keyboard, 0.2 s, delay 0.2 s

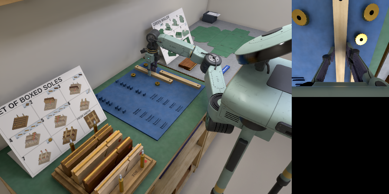R 60 800 1220, 0 100 1, 59 -1 81, 30. Base. Camera 831, 2 64 77, 100 -3 0

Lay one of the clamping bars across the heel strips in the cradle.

> a1 r23 s3 x11
